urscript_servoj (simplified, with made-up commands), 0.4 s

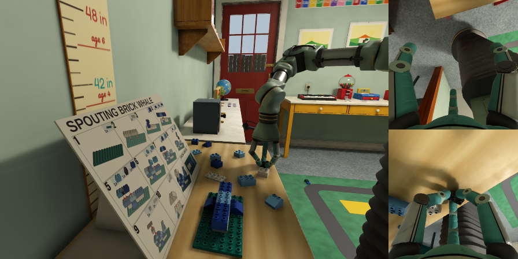R joints 96 59 -123 114 -120 75 27, 417 -331 22, 0 0 -100, -99 -14 0, 14, tips 0 -14 146, 13 7 146, -14 8 146. L joints 106 31 -71 124 -110 131 -33, 345 111 325, 0 0 -100, 10 -100 0, 142, tips 0 82 147, 71 -41 147, -71 -41 147. Torso joints 319. Base. Camera 676 350 334, -1 -96 -27, -100 1 0
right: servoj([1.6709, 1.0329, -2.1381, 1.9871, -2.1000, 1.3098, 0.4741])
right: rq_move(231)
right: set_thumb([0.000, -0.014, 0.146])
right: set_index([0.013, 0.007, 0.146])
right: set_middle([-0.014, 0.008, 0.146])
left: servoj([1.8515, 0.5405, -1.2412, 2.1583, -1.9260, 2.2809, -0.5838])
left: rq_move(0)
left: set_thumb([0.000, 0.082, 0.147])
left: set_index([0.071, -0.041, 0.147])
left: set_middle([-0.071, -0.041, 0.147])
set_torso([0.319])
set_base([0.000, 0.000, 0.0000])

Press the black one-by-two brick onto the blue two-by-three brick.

right: servoj([1.7320, 0.9704, -2.0895, 1.9695, -2.0374, 1.3968, 0.4999])
right: rq_move(255)
right: set_thumb([0.000, -0.005, 0.141])
right: set_index([-0.001, 0.000, 0.139])
right: set_middle([-0.001, 0.000, 0.139])
left: servoj([1.8512, 0.5415, -1.2418, 2.1578, -1.9263, 2.2805, -0.5854])
set_base([0.000, 0.000, 0.0003])
